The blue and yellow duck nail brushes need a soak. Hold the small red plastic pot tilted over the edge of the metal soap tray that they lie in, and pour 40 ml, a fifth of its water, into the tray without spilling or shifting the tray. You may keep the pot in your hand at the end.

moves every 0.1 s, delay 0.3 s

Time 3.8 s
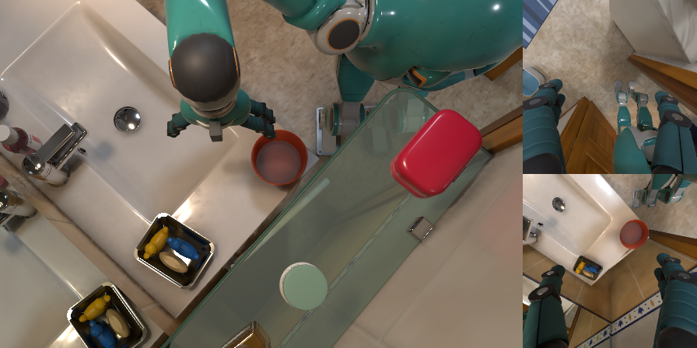C580 R484679296500600500600500504126t500425646i512574647m488574647e477652364 L658713264501600500400501495126t500575645i512426647m488426647e708668318

hold
R501501500500504500500e499501499
R503501501501511500500e497502499
R506504502502520500500e499501498
R509508502504528499500e500500497
R510511502506532498500e497502494
R509514502508532497500e498501495
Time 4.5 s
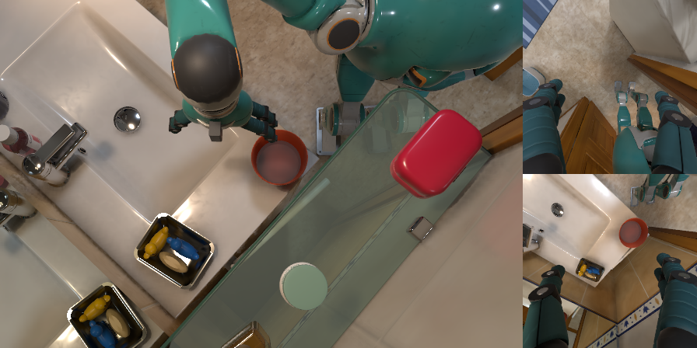C580 R485680297500600502599500488126t500425646i512574647m488574647e477652363 L658712264501600500400501495126t500575645i512426647m488426647e708668318

R509518502509531494500e502498497
R509520502510531492500e504497500
R509522502510530490500
R508525502510529488500
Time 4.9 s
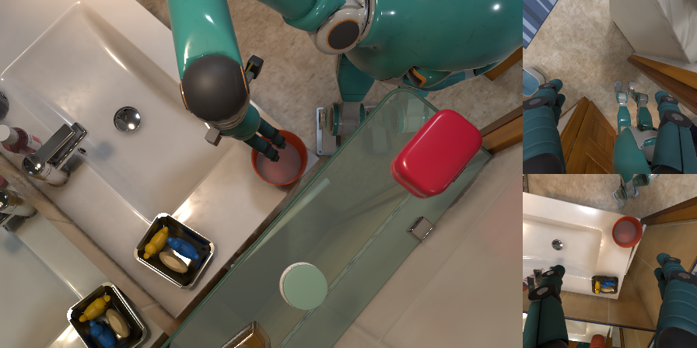C580 R490686298508599512582500443126t500425646i512574647m488574647e477652361 L658713264501600500400501495126t500575645i512426647m488426647e708668318

R508528502509528486500
R507529502509527484500
R507531503508526481500
R507534504506525479500
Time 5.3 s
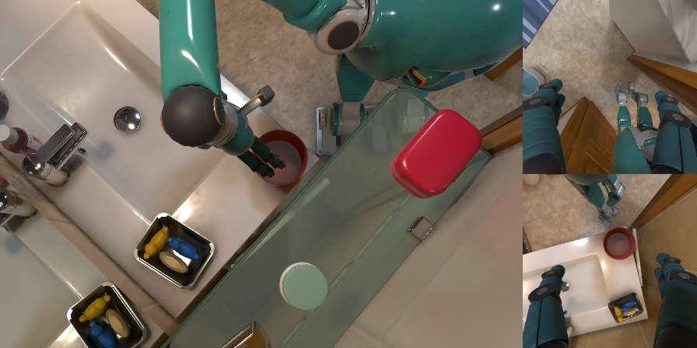C580 R494697299532593518549500413126t500425646i512574647m488574647e477652363 L658713264501600500400501495126t500575645i512426647m488426647e708668318

R507536504504524478500
R507538504502523477500
R507540504500521475500
R507542504498519473500
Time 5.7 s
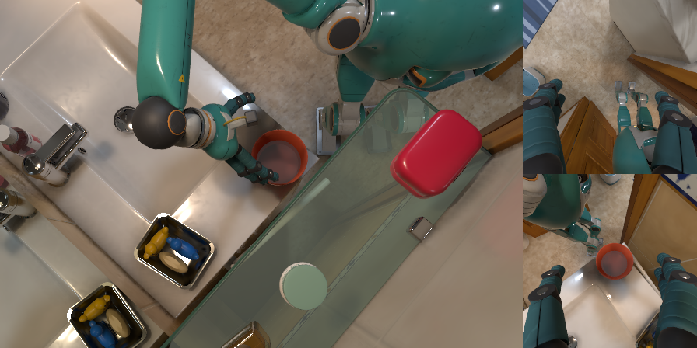C580 R499711300564576508512500401126t500425646i512574647m488574647e475655368 L658713264501600500400500495126t500575645i512426647m488426647e708668318

R506537504497515477500
R504529503497510483500
R503517502498505490500
R502507501
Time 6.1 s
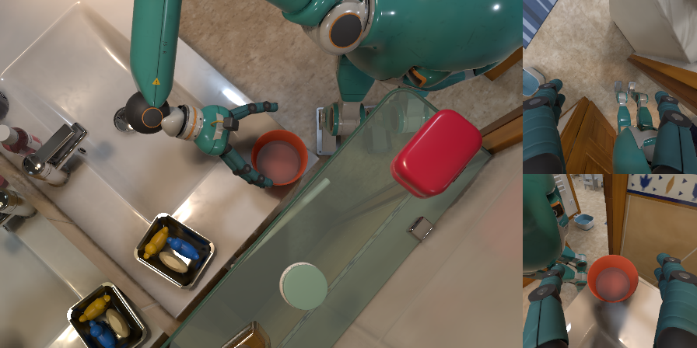C580 R502728301588546485483500401126t500425646i512574647m488574647e470661371 L658713264501600500400501495126t500575645i512426647m488426647e708668318

hold
hold
R499501500
R499508499
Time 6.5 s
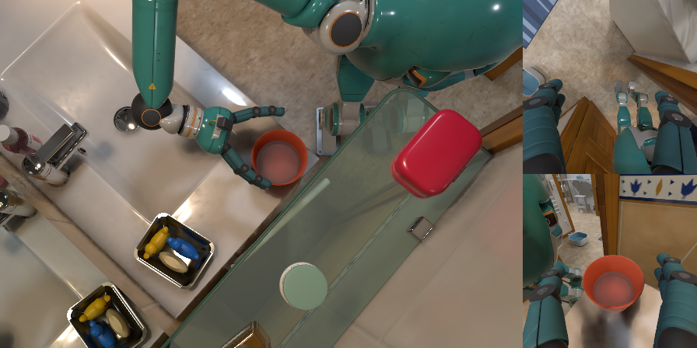C580 R503732302591538480479500402126t500425646i512574647m488574647e468664370 L658713264501600500400501495126t500575645i512426647m488426647e708668318

R500517498
R501525497
R501530497
R504532498
R506530498500500500500
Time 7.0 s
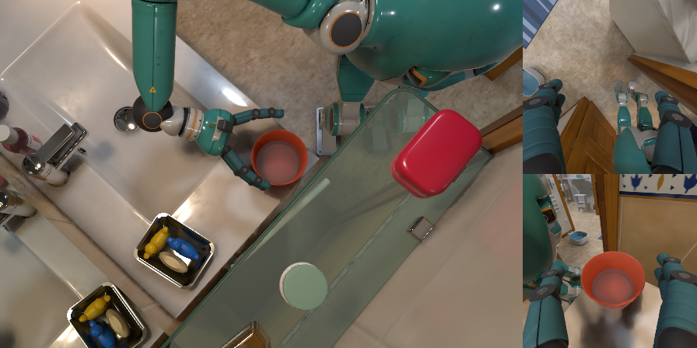C580 R503737301591538481479500402126t500425646i512574647m488574647e465666366 L658713264501600500400501495126t500575645i512426647m488426647e708668318

R507521498
R507511498
R505504499
hold
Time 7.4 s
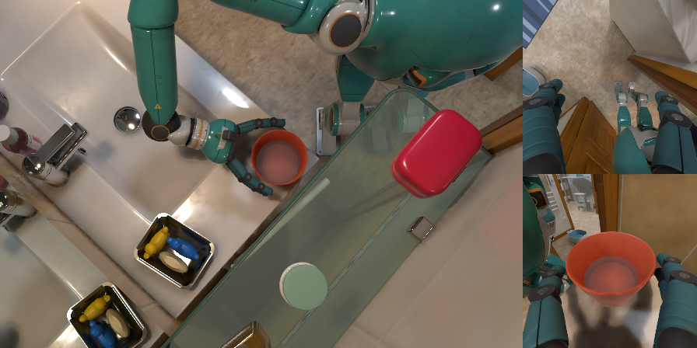C580 R505750300591537481479500402126t500425646i512574647m488574647e461672359 L658713264501600500400501495126t500575645i512426647m488426647e708668318

hold
hold
Rt500505500i500495500m500495500
hold
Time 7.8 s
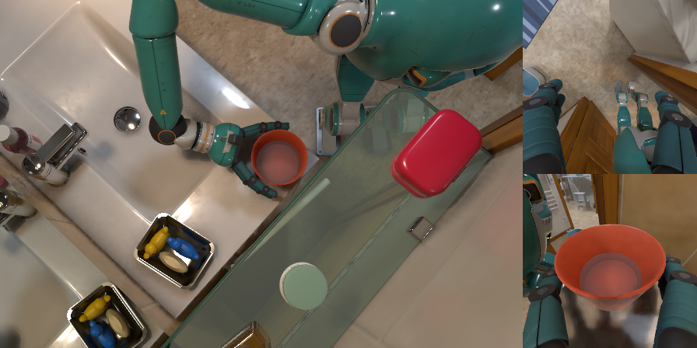C580 R507752300591538481479500402126t500425646i512574647m488574647e461672359 L658713264501600500400501495126t500575645i512426647m488426647e708668318

Ri500496500m500496500
Rt500504500i500496500m500496500
Ri500496500m500496500
Rt500503500i500496500m500496500
Rt500503500i500496500m500496500
Rt500503500i500496500m500496500
Rt500503500i500496500m500496500
Rt500503500i500496500m500496500
